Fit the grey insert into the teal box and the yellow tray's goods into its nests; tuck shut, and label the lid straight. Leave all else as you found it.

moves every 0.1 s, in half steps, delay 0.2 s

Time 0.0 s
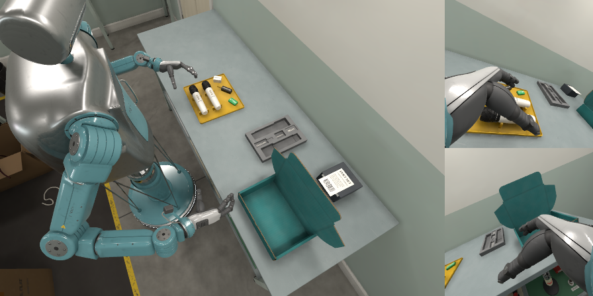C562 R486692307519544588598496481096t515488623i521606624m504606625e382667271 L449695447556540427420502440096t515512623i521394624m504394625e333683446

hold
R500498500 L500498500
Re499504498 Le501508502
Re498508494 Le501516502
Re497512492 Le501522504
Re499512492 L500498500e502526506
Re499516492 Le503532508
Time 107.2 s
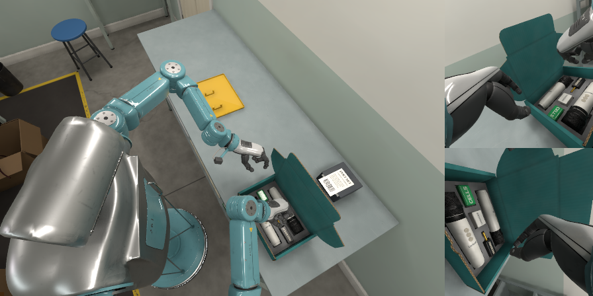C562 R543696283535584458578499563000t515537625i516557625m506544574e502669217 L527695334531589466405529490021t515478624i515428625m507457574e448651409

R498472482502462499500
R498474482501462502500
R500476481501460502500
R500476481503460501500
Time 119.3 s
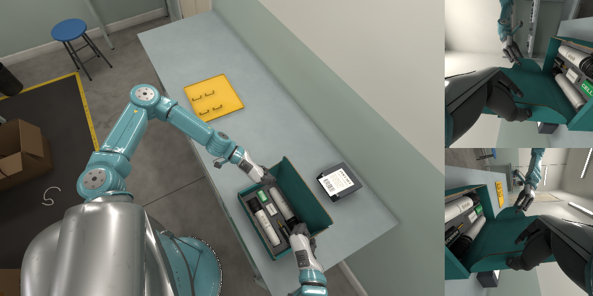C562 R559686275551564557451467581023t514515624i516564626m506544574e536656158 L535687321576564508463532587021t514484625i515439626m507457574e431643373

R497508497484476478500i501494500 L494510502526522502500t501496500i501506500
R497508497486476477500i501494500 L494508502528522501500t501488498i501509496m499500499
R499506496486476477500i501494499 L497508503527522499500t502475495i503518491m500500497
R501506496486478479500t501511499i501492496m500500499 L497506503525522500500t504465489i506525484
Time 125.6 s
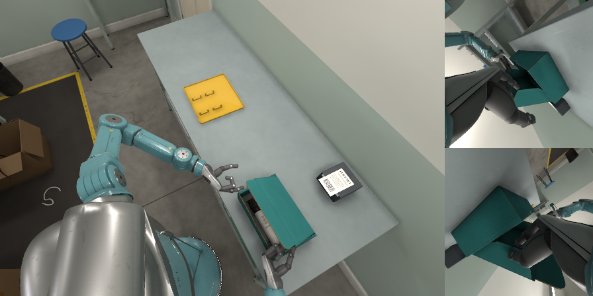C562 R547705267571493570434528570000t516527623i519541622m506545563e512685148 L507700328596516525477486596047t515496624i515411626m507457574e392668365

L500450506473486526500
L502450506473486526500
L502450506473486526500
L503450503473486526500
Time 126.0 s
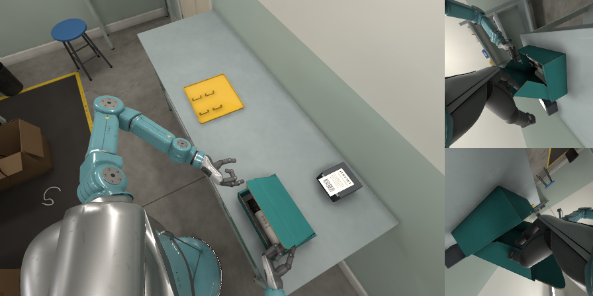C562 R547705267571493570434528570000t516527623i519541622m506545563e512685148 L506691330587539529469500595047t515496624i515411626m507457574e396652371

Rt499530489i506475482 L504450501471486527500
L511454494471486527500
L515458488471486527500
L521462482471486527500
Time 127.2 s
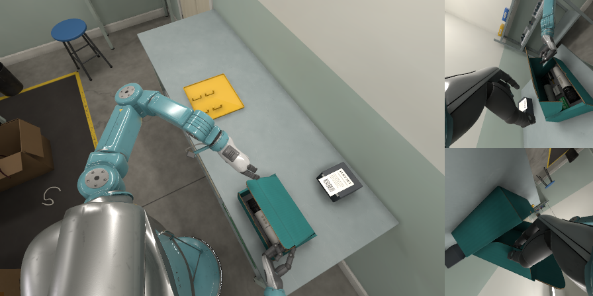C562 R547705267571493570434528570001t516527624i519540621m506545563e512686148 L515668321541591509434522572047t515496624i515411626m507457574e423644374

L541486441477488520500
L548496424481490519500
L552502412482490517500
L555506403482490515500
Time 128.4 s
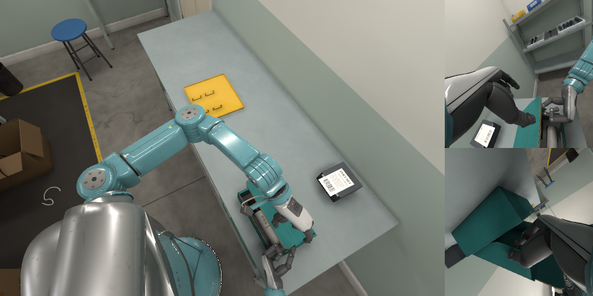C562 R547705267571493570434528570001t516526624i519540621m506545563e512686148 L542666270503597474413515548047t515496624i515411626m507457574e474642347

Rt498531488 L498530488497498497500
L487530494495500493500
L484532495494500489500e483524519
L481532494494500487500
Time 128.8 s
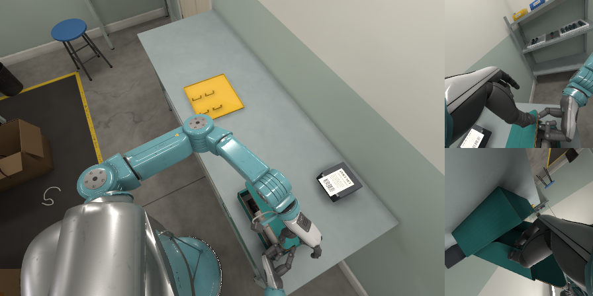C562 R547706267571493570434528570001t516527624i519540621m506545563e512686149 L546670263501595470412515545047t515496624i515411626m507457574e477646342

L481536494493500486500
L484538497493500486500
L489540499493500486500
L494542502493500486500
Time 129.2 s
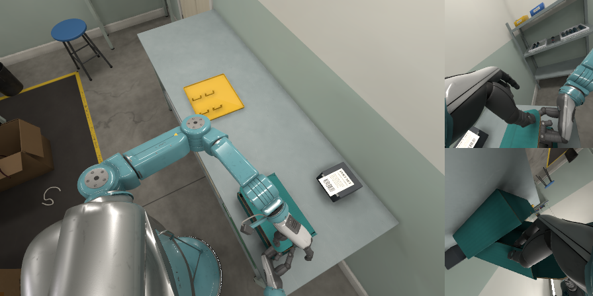C562 R547706267571493570434528569000t516527623i519540621m506545563e512686149 L542676261509594466414524544047t516496624i515411626m507457574e474651346

L497542503494500487500t499500501
L504540505494500489500
L508538506497500492500
L506526506t499501500
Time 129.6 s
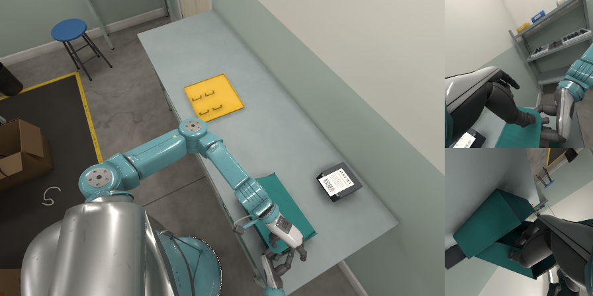C562 R547706267571493570434527569000t516527623i519540621m506545563e512686149 L541683262517591462416534543047t515495624i515411626m507457574e469659348

hold
L499492503500500500500t498501499
L494480502501500502500
L494482502t497502499
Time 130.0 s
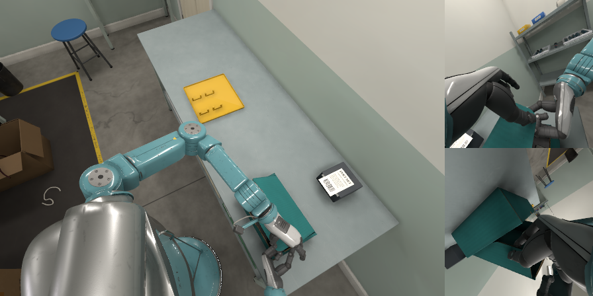C562 R547706267571492570434527569000t516527623i519540621m506545563e512686149 L542687262520590460417537543046t516495625i515411626m507457574e468663348

hold
L501500502
Lt496502500
hold
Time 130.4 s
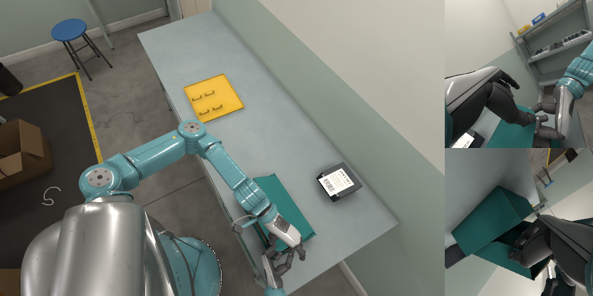C562 R547705267570492571434528569001t516527624i519540621m506545563e512686149 L542684262519590461417536543047t516496624i515411626m507457574e468661349

L498492505503500503500
Rt497530488 L493478509505500507500
L489470517505500509500
L485474531505500509500
L481482543505500507500e479472531
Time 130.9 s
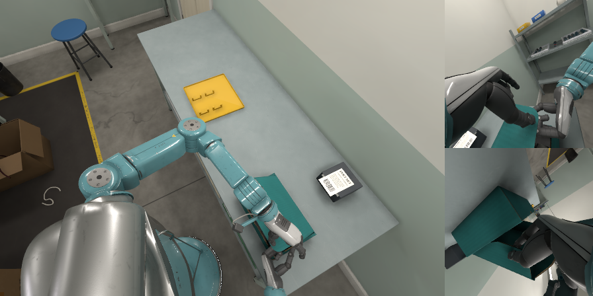C562 R547705267570493571433528569001t516527623i519540621m506545563e512686149 L540681263516591463416532543048t514496624i515411626m507457574e469659349

L476490553t499500500e466482537
L474500553498502501500e456496538
L476508548496500495500
L482518540494500489500t501500500
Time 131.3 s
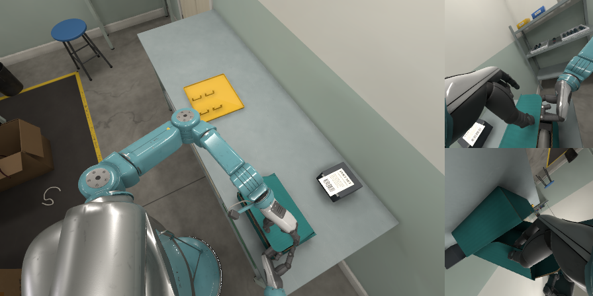C562 R547705267571493571433528569001t516527623i519540621m506545563e512686149 L536678273512593465414528544048t513496624i515411626m507457574e465654355

L488526532492500482500
L496532525488500477500
L503534520486500473500t499502499
L510532516490500476500
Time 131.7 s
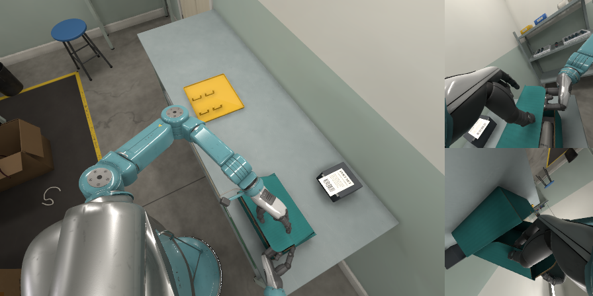C562 R547705267571493571433528569001t516527623i519540621m506545563e512686149 L533682280521589460418538542045t516494625i515411626m507457574e455657361

L513528513493500486500
L516524509t496504500
L515520507500500500500
L512514504503500501500t496504500
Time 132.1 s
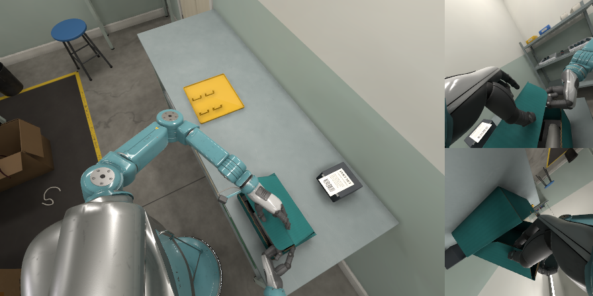C562 R547706267571493571433528569001t516527623i519540621m506545563e512686149 L535686283532583454423551539045t518494624i515411626m507457574e448665363

Lt496503500
Lt496503500
hold
hold
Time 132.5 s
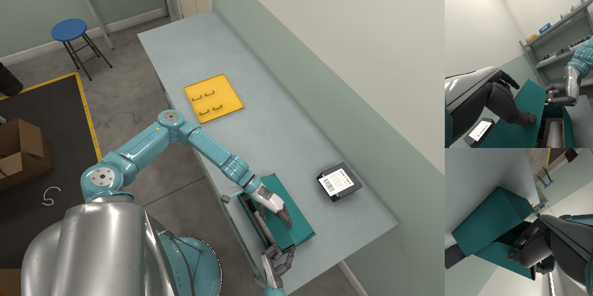C562 R547705267571493571433528569001t516527623i519540621m506545563e512686149 L537688284532583455423550539049t518497624i515411626m507457574e449665362

Rt497523493i504480487
Rt499508498i502493496 L501504502
R497500497t500499500i500501500 L499504504t496501500
R496500495t500499500i500501500
R490500491t500498500i500501500 L501502504t496500500
R487502486t500498499i500501499 L501502504499500498500
R485502475499500503500t500496500i499508500m500500502 Lt496500499
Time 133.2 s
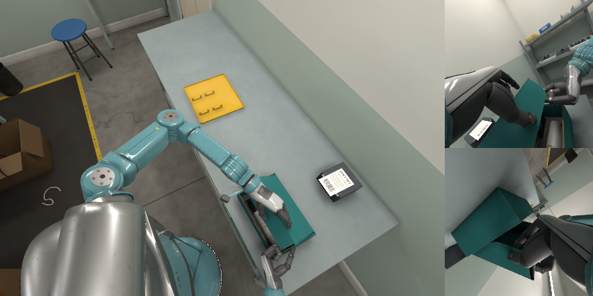C562 R546705267570492571433528569004t516525624i518543622m506545563e512685148 L537688284532583455423550539049t518497625i515411626m507457574e448665362

R486502467499502503500t499492500i497524501m500499505
R496498453496504508500t499489501i497532501m500497505
R508494444496504512500t499486501i498528502m500499506 Lt495500500
R525490443491506518500t500484501i500520502m500501504
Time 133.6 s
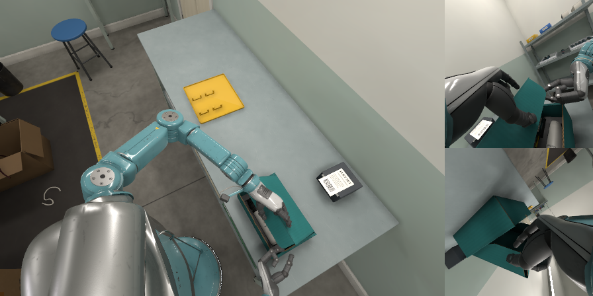C562 R543706261571494570434527570018t515519624i516560623m506544567e509684144 L537688285532583454423551538048t518496624i515411626m507457574e448665363

R536486452489510523500t500486500i500513501m500501505
R541482471488512527500t500493500
R541480490487512530500t500499500
R541478503486512532500t500503500
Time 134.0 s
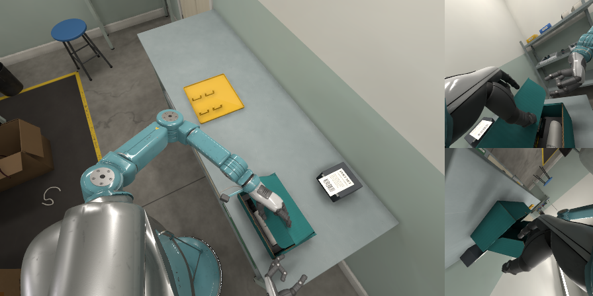C562 R548704250575509566434522572049t515501625i515587625m506544573e509673136 L536688285532583454423551538048t518496624i515411626m507457574e448665363

R543478508486514534500 Lt495500500
R543478513486514534500 Lt495499500
R544478517486512532500t500501500e544460529
R545482525486512532500t500501500
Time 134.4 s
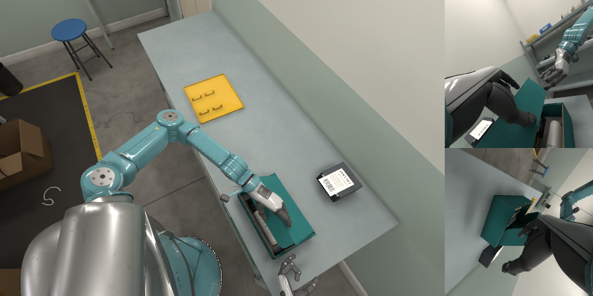C562 R557700250575533557437514576048t515503625i515589625m506544574e519661138 L537688285532583454423551538047t518496624i515411626m507457574e448665363

R544486536484512533500
R547492549485512535500 L502500499
R548498560486512534500
R549502570486514532500 Lt496500500
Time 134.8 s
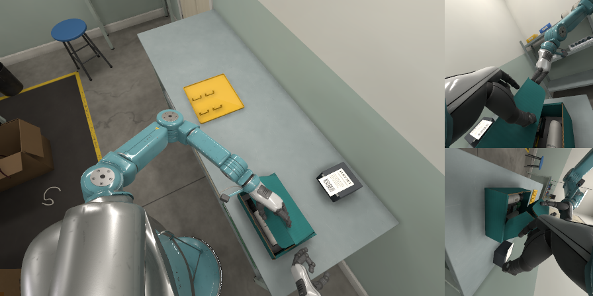C562 R566698255569555546441508580047t515504625i515589625m506544574e528655146 L536688285532583454423551539047t517496624i515411626m507457574e448665363

R547502575486514532500
R540508579487512530500 Lt497500500
R528514581488510527500
R511522587489510523500e522500607
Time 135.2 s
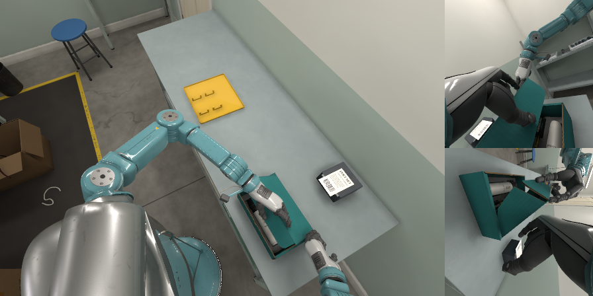C562 R575699269557575533447502585047t515504625i515589625m506544574e539656164 L536688285532583454423551539047t517496624i515411626m507457574e448665363

R496528592491508518500e513502604
R484536588494506515500e504510596
R479542579496504512500 Lt498500500
R477546561496504508500 L502506499
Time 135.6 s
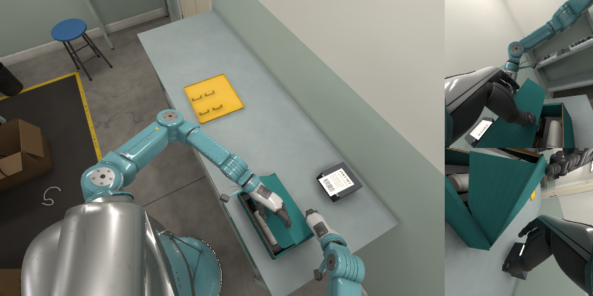C562 R577704287546585525452500588047t515504625i515589625m506544574e544657186 L536688285532583454423551539047t517495624i515411626m507457574e448665363

R479546543 L499512498503502501500
R486544520501502502500 L499522496503502503500
R489540504 L498528494504500505500
R492530496500500500500 L496536495503500508500
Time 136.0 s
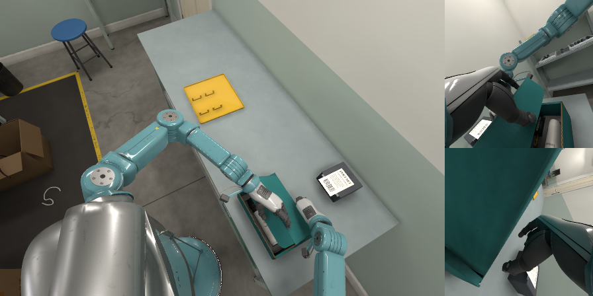C562 R572714299542588522454500589047t515504625i515589625m506544574e543660201 L536689285531584455423550539047t517495624i515411625m507457574e448665363

R495522498 L499538496503500508500
R500512500 L502536499503500508500m499499502
L503530501i500501500m499499503
Lm499500502
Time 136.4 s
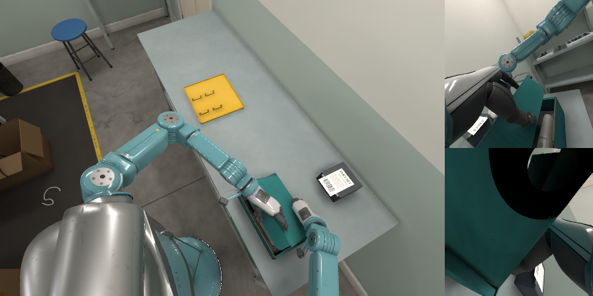C562 R570719299542588522455499589047t514504624i514589625m506544574e541664201 L535695283528586457421546540048t518497624i515410625m507457572e448667362

Rt501500500i501500501 Lm500500502
hold
Rt502500500i502500501 Lt496498500
hold
Rt501506500i501494500m500500499 L502504499
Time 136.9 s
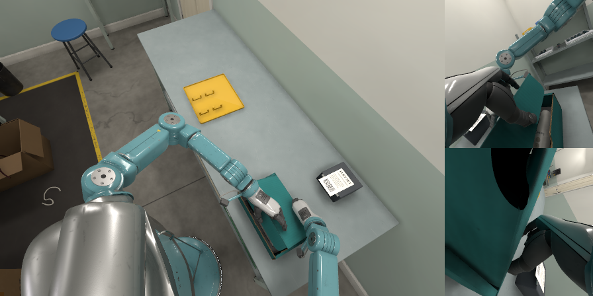C562 R570719299541588522455499589048t515504624i515590626m506544574e541664201 L535697283526586457420544540048t518496624i515411625m506456575e448668361

Rt501512500i501488500m500500497 L502508499
Rt501518499i501483499 L502514499503500501500m500501500
Rt500510500i501490500m500500497 L502520499m500501499
Rt500500501i500499500m500500497 L500526500500500500500
Rt500493500i500505500m500500497 L497532499
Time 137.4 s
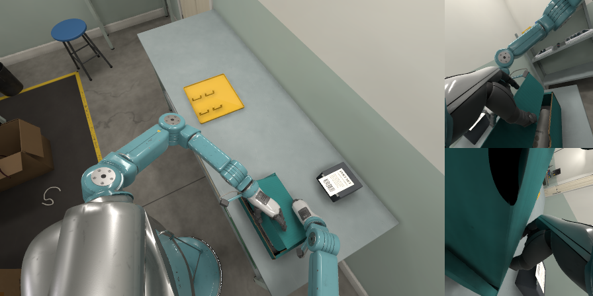C562 R570719299541588522455499589028t515518624i515577625m506544571e541664202 L534698283526587458420544541048t518496624i515411625m506457575e448668361

Rt500492500i500506500m500500497 L495534498499502498500
Rt500493500i500506500m500500497 L490532495499502496500t495497499
Rt500495500i500506500m500500499 L485530493499498496500
Rt501496500m500500501 L480524490499496498500m500499500
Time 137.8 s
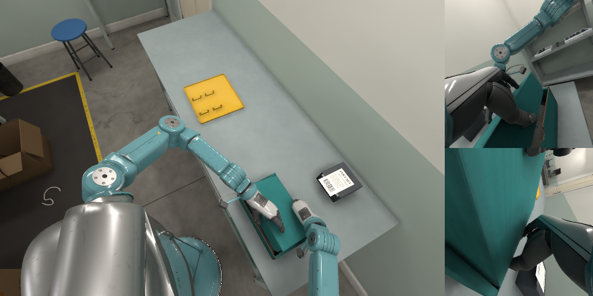C562 R571720299542588522455500589035t515512625i515581625m506544567e541664201 L533704283526586457420545541048t518496624i515410625m506457574e447671360

Rt501497500i501503500m500500503 L475520490500494500500t496497500i500503500
Ri501503500m500500503 L472518486501494502500
Rt500498500m500500503 L475518488501494502500t500500501i501505501
L482516491501494502500t501502501
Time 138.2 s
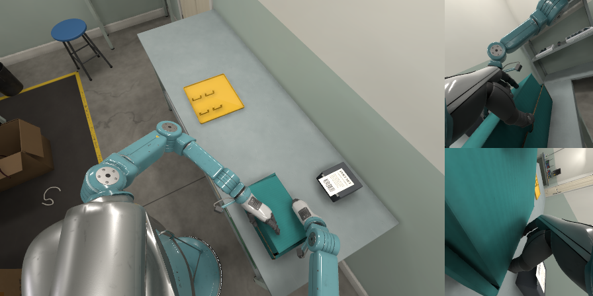C562 R571720299541588522454500589042t515507625i515586626m506544568e541664201 L529708281529586457420546537047t514494624i514408625m506456574e442677359

Rm500500502 L487516494i501506501
Rt500499500 L494512494t501501500i501507501
Rt500498500i500503500m500500503 L496510495
Rm500500503
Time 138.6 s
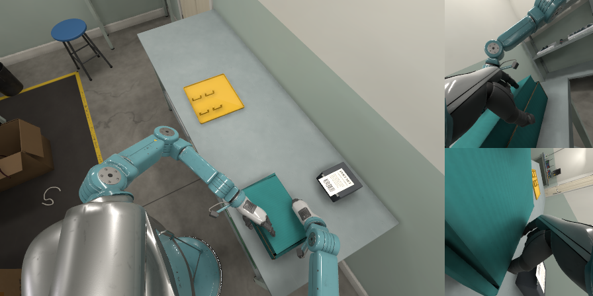C562 R571720299541588522455500589044t515506625i515587626m506544571e541664201 L526711280530586459418545535048t514495625i515408625m506456574e438683357

Li501506500
hold
Ri500501500
Li501505500
L498504501
L497508499
L497512499
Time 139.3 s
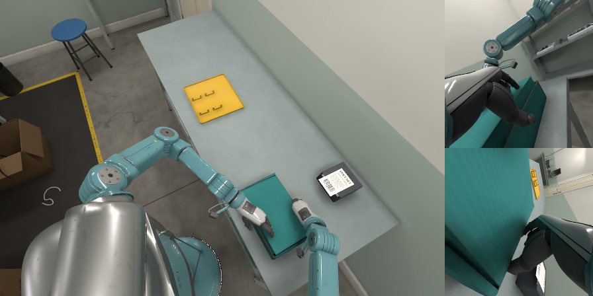C562 R571720299542588522455500589047t515504625i515590626m506544574e541664201 L526712279530586459418545535047t515496624i515411625m506456574e438683357

L497514499
L497514499i501503501
Ri501500499 L497512499
hold
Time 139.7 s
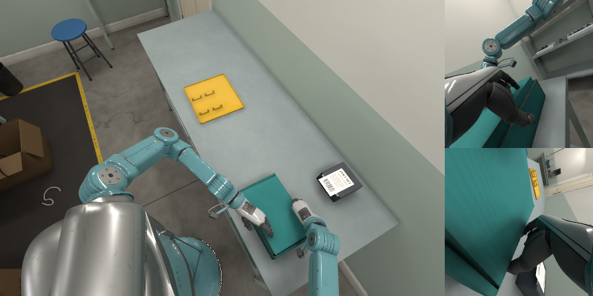C562 R571720299542588522454500589047t515504625i515590626m506544574e541664201 L526713279530586459418546535047t515496624i515411625m506456574e438684356

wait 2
Li500506500
hold
Ri500500501 L499508498
R503500501 L500504500i500506501
R508500504 L502498499
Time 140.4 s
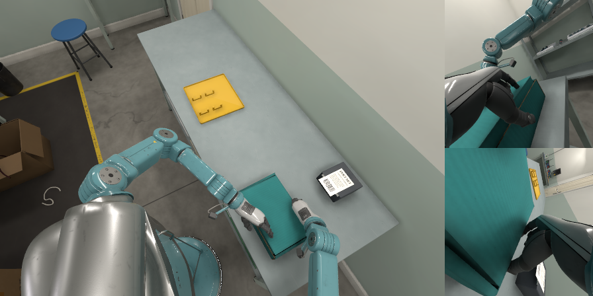C562 R570720299542588522455500589047t515504625i515589625m506544574e541664201 L525714279531585458418547535048t515496624i515410625m506456574e437684356

R513500506 L503492501i500507501
R515500507 L503490501
R517500507 L503490501
R513500506 L502492499i500502500
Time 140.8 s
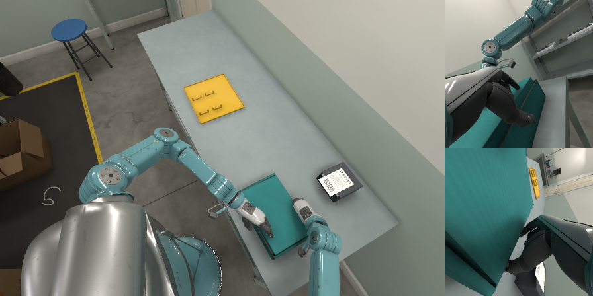C562 R572720300541588522454500589047t515504625i515589626m506544574e541664203 L526712279530586459418545535046t515496624i515413626m506456574e438684356

R510500505 L500494500i500498500
Li500495499
R503500501
R495500498
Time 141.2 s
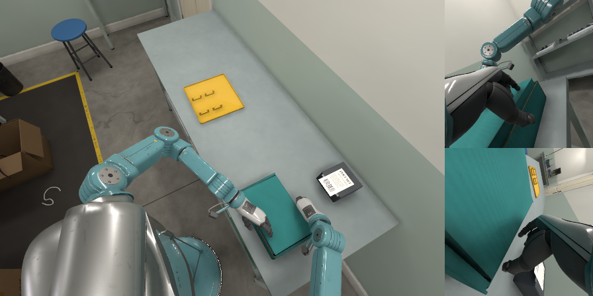C562 R575720301542588522454500589047t515504625i515589626m506544574e541664205 L526711279530586459418545535045t515495624i515415626m506456574e438683357

R482500491
R474502486 Li500499500
R471502483e507492472
R476500487
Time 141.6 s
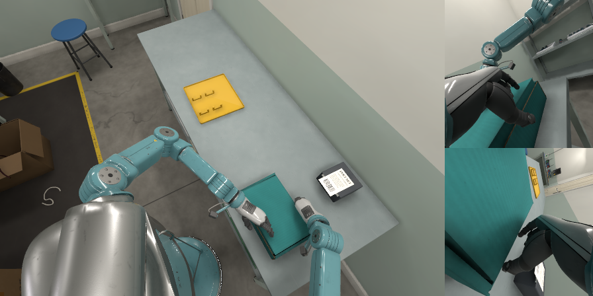C562 R573720300542588522454500589047t515504625i515589626m506544574e541664204 L526711280530586459418545535047t515495624i515411625m506456574e438683357

hold
R496502499
R503502503 L500500500
R504500505
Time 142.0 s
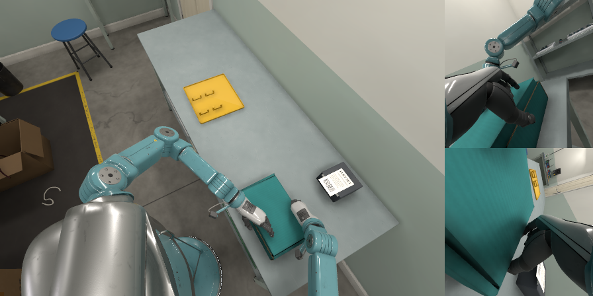C562 R569720298542588522455500589047t515504625i515589626m506544574e542663200 L526711280530586459418545535047t515496624i515411625m506456574e438683357

R503500503
hold
hold
hold
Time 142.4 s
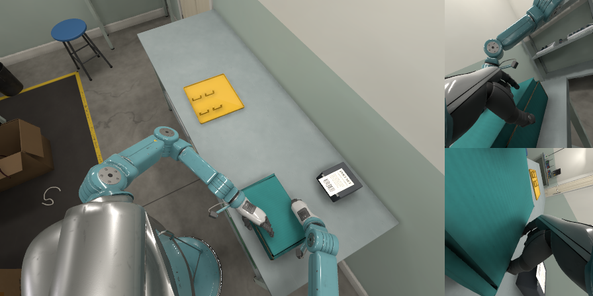C562 R570720298542588522454500589047t515504625i515589626m506544574e542663201 L526711280530586459418545535047t515496624i515411625m506456574e438683357

hold
hold
R501500502
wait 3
L497502499
L496504499
L493508498
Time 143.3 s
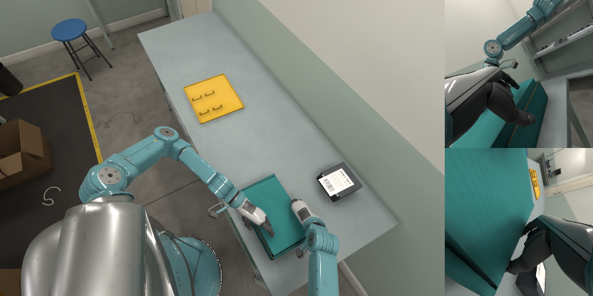C562 R570720298542588522454500589047t515504625i515589626m506544574e542663201 L526711280530586459418545535047t515496624i515411625m506456574e438683357

L493510498
L493512498500502500500
L495512498
L497512497
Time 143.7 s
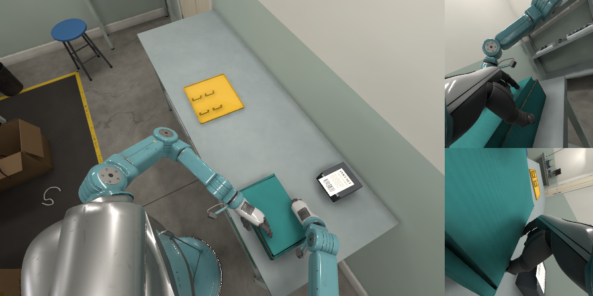C562 R570720299542588522454500589047t515504625i515589626m506544574e542663201 L525713279530586459418545535047t515496624i515411625m506456574e437684357

L497510499
Li500502501
hold
L499504498i501503501
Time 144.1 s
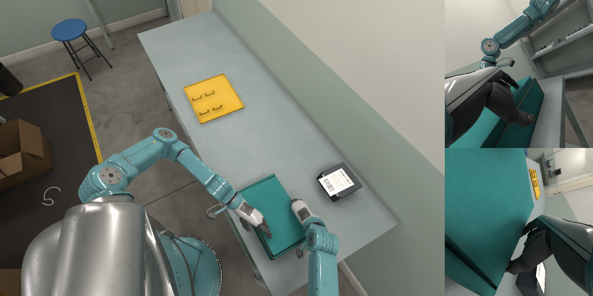C562 R570720299542588522454500589047t515504625i515589626m506544574e542663201 L524714279530586458418546536048t515496624i515409625m506456574e436684356

Li501503500
Li501504500
hold
L500506500
L500510500
L497514499
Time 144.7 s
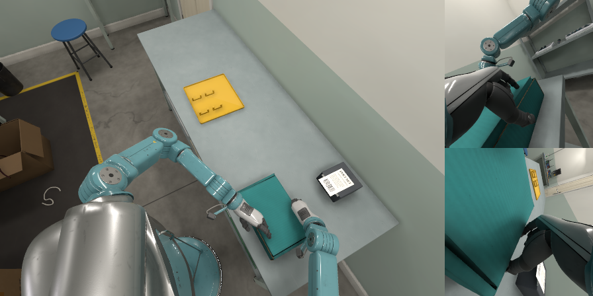C562 R570720299542588522454500589047t515504625i515589626m506544574e542663201 L524715279530586458418546536048t515495624i515410625m506456574e436685356

L497516499
L500516500i500504501
L500514500
L499510498
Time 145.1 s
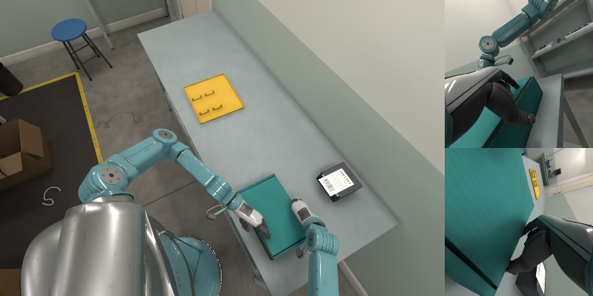C562 R570720299542588522454500589047t515504625i515589626m506544574e542663201 L524717279530586458418545536047t515495624i515410625m506456574e436685356

hold
L500504500
Li501504500
hold
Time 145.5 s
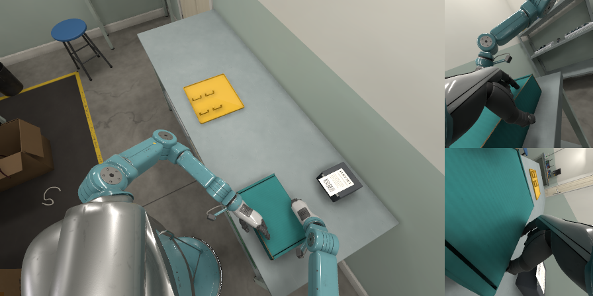C562 R570720299542588522454500589047t515504625i515589626m506544574e542663201 L524719279530586458418546536047t515496624i515411626m506456574e435686355

hold
Rt500501500i500498500 Lt500498500i500503500
Rt500507500i500493500 Lt500492500i500507500
Rt500510500i500489500 Lt500488500i500512500
Rt500510500i500489500 Lt500489500
Rt500509500i500489500 Lt500490500i500512500
Rt500509500i500495500 Lt500491500i500511500
